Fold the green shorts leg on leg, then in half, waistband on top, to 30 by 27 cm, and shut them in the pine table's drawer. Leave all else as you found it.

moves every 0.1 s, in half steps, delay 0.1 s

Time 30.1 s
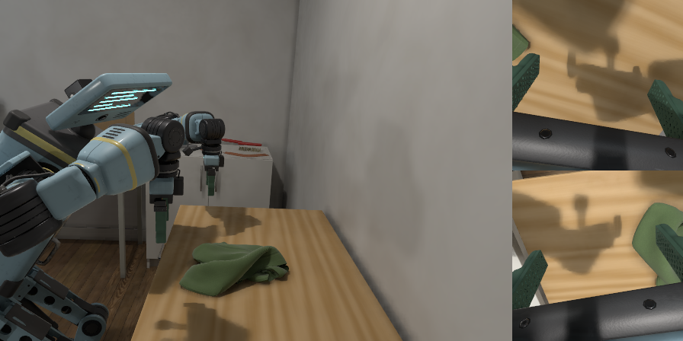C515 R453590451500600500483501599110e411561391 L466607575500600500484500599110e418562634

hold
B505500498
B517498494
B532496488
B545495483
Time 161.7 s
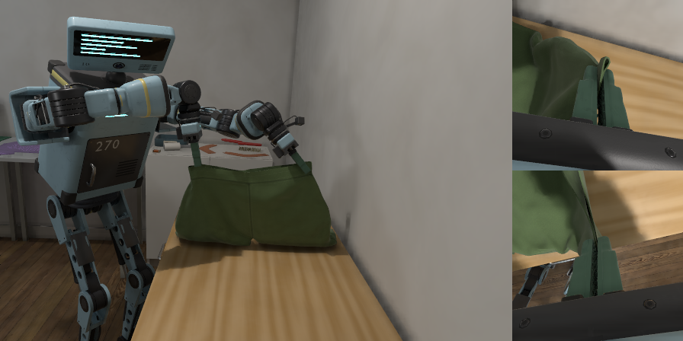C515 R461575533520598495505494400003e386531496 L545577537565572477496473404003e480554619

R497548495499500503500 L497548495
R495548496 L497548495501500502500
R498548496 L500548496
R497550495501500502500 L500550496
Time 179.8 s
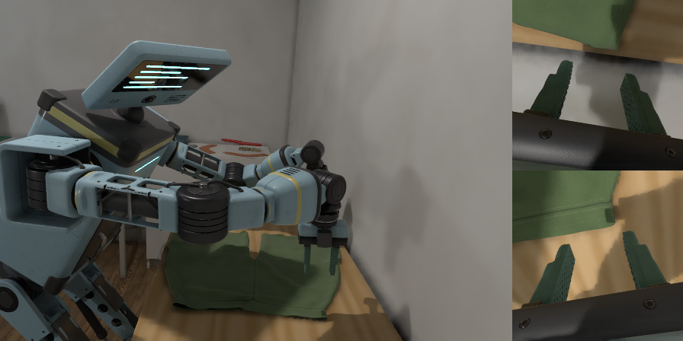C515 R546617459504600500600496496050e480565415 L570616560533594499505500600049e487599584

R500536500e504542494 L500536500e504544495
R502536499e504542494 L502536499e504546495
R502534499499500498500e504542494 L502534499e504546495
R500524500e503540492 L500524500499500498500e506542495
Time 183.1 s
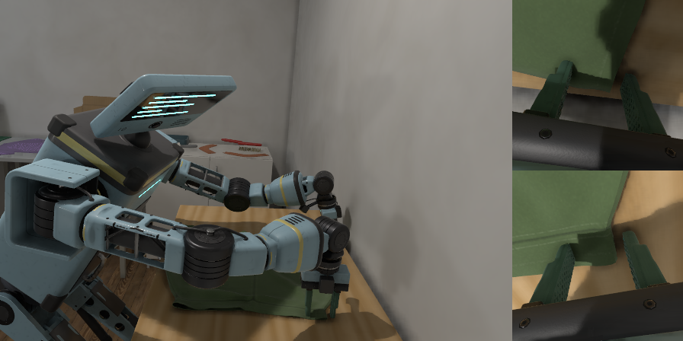C515 R549644457500600501600500497050e483587417 L578644564524597498505500600049e492610579

L503508501
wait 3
R500510500 L502510499
R500510500498500501493 L502508499503498501493
R500508500
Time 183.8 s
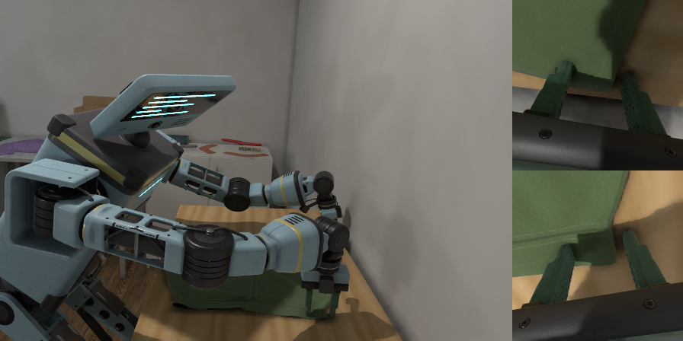C515 R549644457500600501600500496050e483587417 L578644564524597498505501600049e492610578

hold
hold
R502508499500500500491 L501508502500500500492
hold
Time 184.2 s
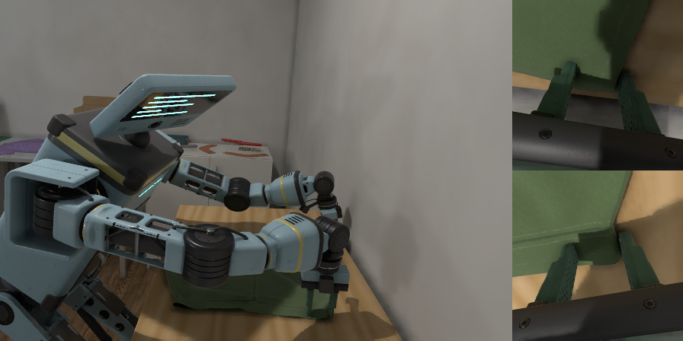C515 R549644457500600500600500496043e483587418 L578644564524597499505500600043e492610578

R502508499499500498494 L502510504503500501493
hold
R502510499500500500492 L501510502503500501492
R502510499500500500500
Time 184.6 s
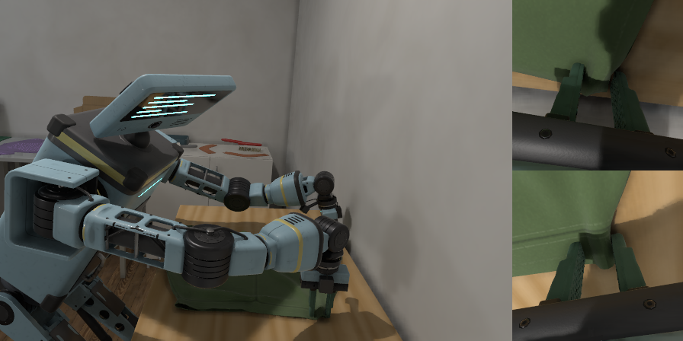C515 R549644457500600500600500497028e483587418 L578644564524597499505500600028e492610578

R502508499499500498493 L500510504501500502493
hold
R504510498500500500494 L502510504500500500494
hold
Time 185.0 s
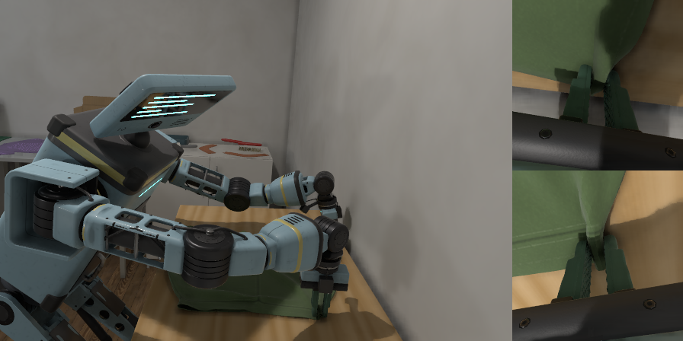C515 R549644457500600500600500497015e483587417 L578644564524597498505501600014e492610578

R504508498500500500495 L500508504503500501495
R502508499499500498495 L500510504503500501495
L502510504
hold
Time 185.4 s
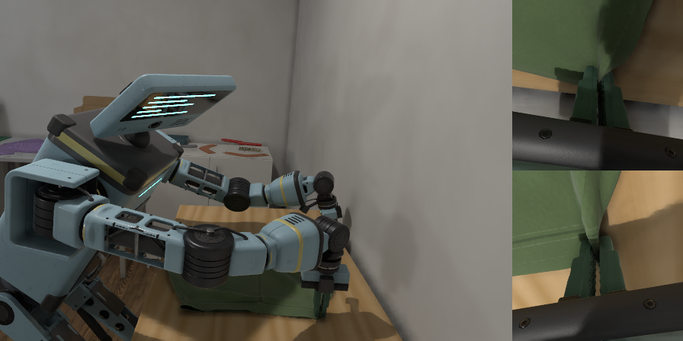C515 R549644457500600501600500497006e483587418 L578644564524597498505500600004e492610578

hold
L502510504501498502490
hold
hold
